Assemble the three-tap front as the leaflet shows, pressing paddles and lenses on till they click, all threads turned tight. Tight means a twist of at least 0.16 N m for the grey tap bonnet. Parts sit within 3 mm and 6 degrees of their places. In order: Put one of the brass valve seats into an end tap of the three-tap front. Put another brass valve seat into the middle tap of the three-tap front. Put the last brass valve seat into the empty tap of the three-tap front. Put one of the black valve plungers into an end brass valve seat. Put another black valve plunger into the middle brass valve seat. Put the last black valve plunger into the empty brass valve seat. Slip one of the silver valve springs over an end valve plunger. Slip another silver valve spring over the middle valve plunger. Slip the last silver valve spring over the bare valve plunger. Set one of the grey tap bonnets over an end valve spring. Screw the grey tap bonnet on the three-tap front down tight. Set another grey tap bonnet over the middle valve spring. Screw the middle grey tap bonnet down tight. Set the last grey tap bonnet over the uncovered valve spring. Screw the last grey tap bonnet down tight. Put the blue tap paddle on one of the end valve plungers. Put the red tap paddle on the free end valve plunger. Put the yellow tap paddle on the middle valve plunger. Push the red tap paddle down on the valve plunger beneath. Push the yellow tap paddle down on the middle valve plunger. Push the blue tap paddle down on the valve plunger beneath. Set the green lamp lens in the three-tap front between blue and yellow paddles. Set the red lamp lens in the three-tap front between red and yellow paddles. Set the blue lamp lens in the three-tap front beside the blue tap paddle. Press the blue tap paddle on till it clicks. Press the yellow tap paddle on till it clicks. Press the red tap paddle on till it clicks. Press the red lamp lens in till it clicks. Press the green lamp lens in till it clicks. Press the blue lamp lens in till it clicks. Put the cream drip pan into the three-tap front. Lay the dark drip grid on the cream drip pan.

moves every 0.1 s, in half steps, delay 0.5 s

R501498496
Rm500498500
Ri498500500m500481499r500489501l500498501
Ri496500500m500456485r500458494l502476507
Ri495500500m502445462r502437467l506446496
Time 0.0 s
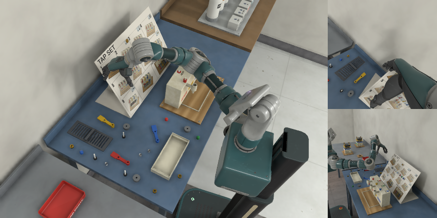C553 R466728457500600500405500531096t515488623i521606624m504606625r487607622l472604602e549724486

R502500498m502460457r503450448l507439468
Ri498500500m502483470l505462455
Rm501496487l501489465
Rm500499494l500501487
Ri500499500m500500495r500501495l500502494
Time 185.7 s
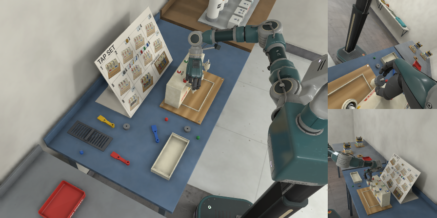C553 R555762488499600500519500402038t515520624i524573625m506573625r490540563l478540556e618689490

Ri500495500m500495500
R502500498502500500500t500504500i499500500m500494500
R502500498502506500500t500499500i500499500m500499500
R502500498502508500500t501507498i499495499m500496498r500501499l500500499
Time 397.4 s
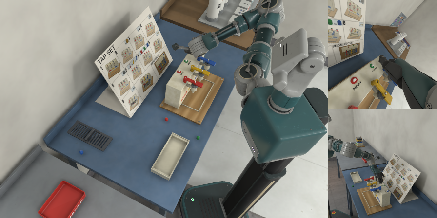C553 R554752514506600501516498599000t551582587i516590628m504577621r486587620l462594602e619664499

R496500491t497499498
R491500477500500502500t499499498
R484498463499500504500t499500498
R480498454499500506500
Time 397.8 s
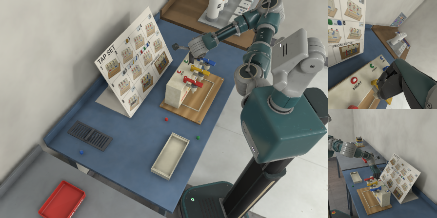C553 R554752514506600501516498599000t525545584i517549625m506543579r490540571l478539563e619664499

R477500450499500506500i500501500
R477500448499500506500
R477500450499500506500
R479502450499500506500i500502501
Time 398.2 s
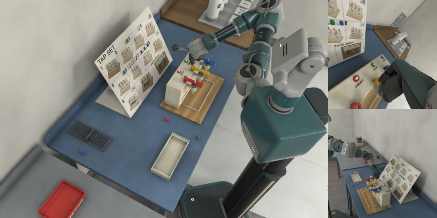C553 R552752510505600501516498599000t521544582i517547624m506544574r490540567l478538560e617665500

R483506459i500502501
R488510473
R495512487
R499512494
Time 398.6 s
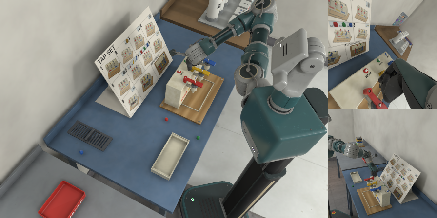C553 R547752500501600500516500599000t521544581i518546624m506544574r490540566l478538560e612668502

R501512496
R500512498
R498512498e495508503
R499514496i499501500e493510503
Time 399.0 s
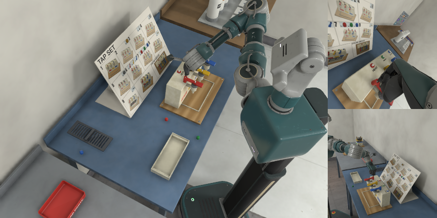C553 R544753494499600500516500599000t521544581i518548625m506544574r490540566l478538560e607670504

R499518494
R500524492
R500530490
R500532490i499503501
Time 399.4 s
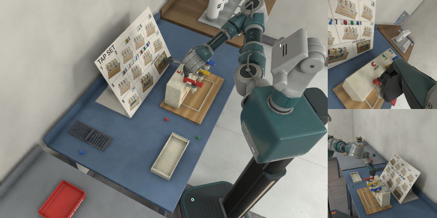C553 R544756494499600500516501599000t521544581i518547624m506544574r490540566l478538560e604671504

R500534490t500501500
hold
R498528489i499504502
R500520492i499505502
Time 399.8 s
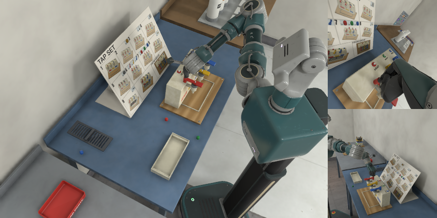C553 R544757494498600501516499599000t521543581i518545623m506544574r490540566l478538560e604671505

R499512494i499505502
R501502494i498508502
R501494496
R500488498i498507502
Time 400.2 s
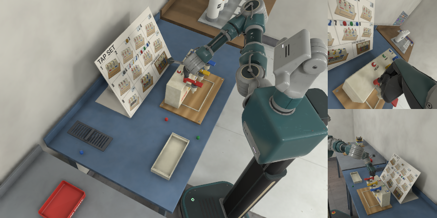C553 R544756494498600501516499599000t521543581i518544623m506544574r490540566l478538560e604671505

R506482508i498508502
R515480526
R528486549i500499500
R541494573i500498499e570476473
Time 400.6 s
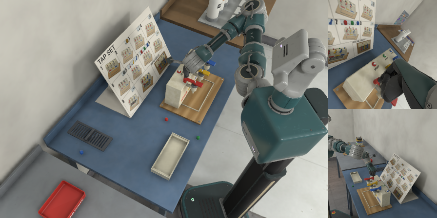C553 R544756494499600499516501599000t521544581i517547624m506544574r490540566l478538560e605671504

R544500578i500498499e564480471
R534506565
R522510540i500498500
R507510516i500497499
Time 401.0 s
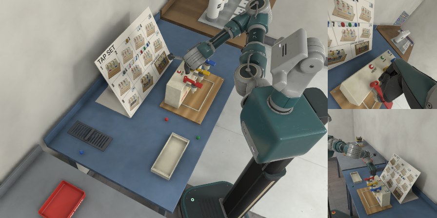C553 R546753498499600499516501599000t521544581i517551625m506544574r490540566l478538560e609669503

R500512500i500498500
R497512495i500501500
R497514495
R499516494
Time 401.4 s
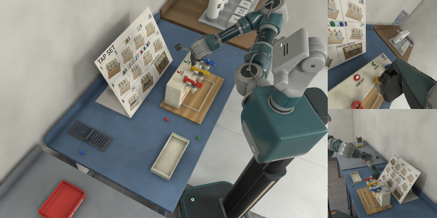C553 R554753513499600499516501599000t521544581i517548624m506544574r490540566l478538560e621664498

R500518492
R498524489i499502501
R498528489i499503501
R498532489
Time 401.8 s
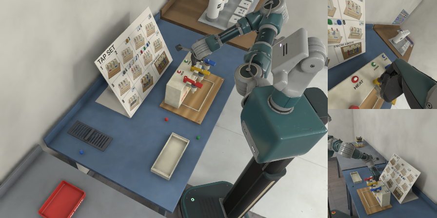C553 R554756514499600500516501599000t521544580i518546624m506544574r490540566l478538560e622664498

R499534487i499506502
Ri499506502
R497528485
R499520487i499507502
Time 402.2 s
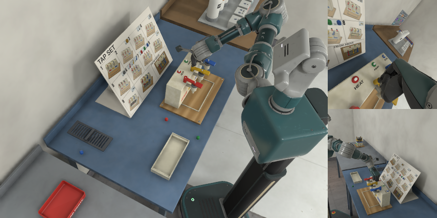C553 R555756514498600501516499599000t521544580i518544623m506544574r490540566l478538560e621665498

R498512491
R499504494i499506502
R499494496i499508503
R499488496
R505482507i499505502
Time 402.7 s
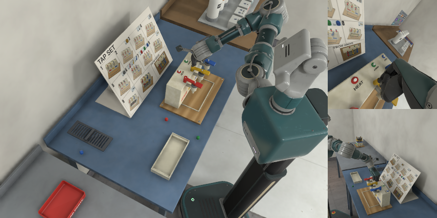C553 R555756514498600501516499599000t521544581i518544623m506544574r490540566l478538560e621665498

R514480528i499504501e523494487
R527486551i500498500
R539494572i501496499
R542500575
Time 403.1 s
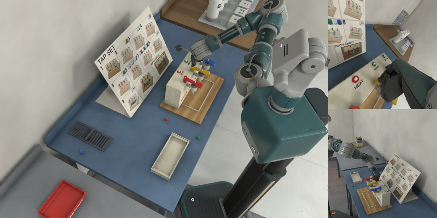C553 R554756514499600499516501599000t521544581i517548624m506544574r490540566l478538560e621664497

R535506561i500498499
R520510539
R507512516
R498512500i500499500
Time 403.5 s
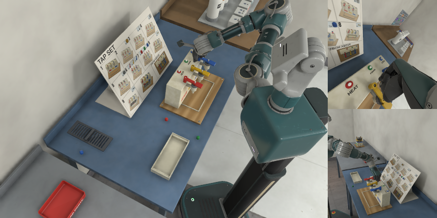C553 R558753522499600499516501599000t521544581i517550625m506544574r490540566l478538560e628662494

R497512495i500498500
R499512496i500499500
R499514494i500501500
R498518491
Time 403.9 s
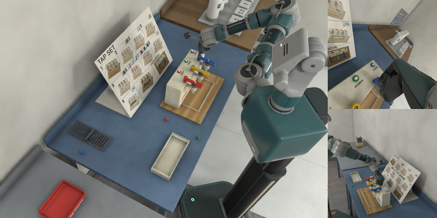C553 R565754534499600499516501599000t521544581i517548624m506544574r490540566l478538560e630661492

R498524491
R498528491
R496530489
R496532489
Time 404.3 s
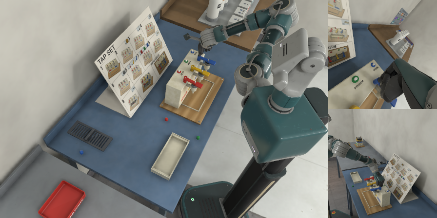C553 R565756534499600500516500599000t521544581i518545624m506544574r490540566l478538560e629662493

Ri499505502
R496526489
R498520491i499505502
R497512493i499507502
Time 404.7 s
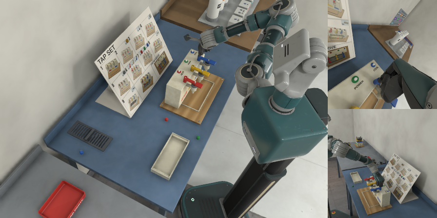C553 R565757534498600501516499599000t521543580i518544623m506544574r490540566l478538560e629662493

R497502493i499508503
R497494495e507500497
R498484498i499508502
R498476498
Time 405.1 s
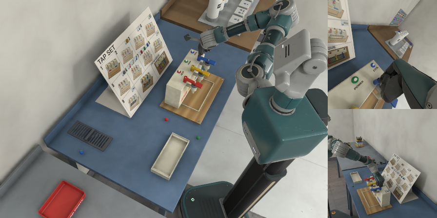C553 R565756534498600501516499599000t521544581i518544623m506544574r490540566l478538560e629662493

R499476496
R499484496i500497499
Ri501494499
R498498498
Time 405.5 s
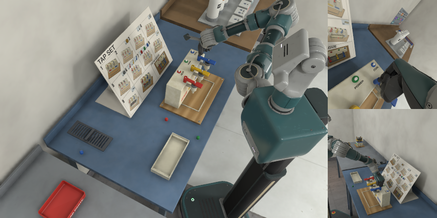C553 R565756534499600499516501599000t521544581i518547624m506544574r490540566l478538560e629662493

Ri501496499
Ri499500500
Rt500500502i499504501
Rt499498517i498518504
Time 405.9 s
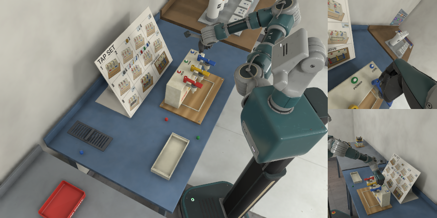C553 R565752534499600500516501599000t521544581i517552625m506544574r490540566l478538560e631660491

Rt497481538i497538504
Rt495458540i498550499
Rt496448524i500542496l501501500
Rt498465506
